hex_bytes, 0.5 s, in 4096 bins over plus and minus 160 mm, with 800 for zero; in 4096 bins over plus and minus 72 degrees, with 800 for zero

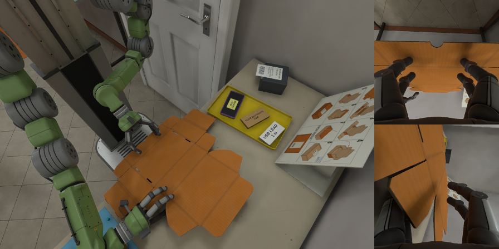R -96 717 124, 75 19 64, 5 -97 23, 44, tips 18 -30 147, 18 30 146, -18 30 147, -18 -30 147. L -200 771 362, 55 67 -50, 67 0 74, 94, tips 18 55 147, 18 -56 146, -18 -55 147, -18 55 147. Base. Camera 1578, -4 87 50, 100 4 0

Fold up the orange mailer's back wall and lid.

808804826800800800A748008008008008008008008008008008008005B97F88328008008004098008008008007FD80D800800800800800800800800800
